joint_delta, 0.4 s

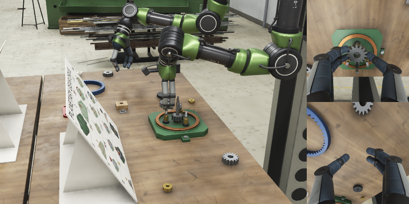R joints 19 13 86 37 -82 114, 567 -322 76, -1 1 -100, -68 -73 0, 40, tips 0 -29 145, 12 28 146, -12 28 147. L joints -3 -6 112 40 -99 104, 419 131 100, 0 0 -100, 3 -100 0, 40, tips 0 29 145, 12 -29 147, -12 -28 147. Torso joints 761. Base. Camera 565 1309 622, -8 -91 -41, -100 8 0

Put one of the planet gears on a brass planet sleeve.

R558644267513569431499i500500500m500500500 L500499502500499501486t500488496i500511498m500513497 B500500500
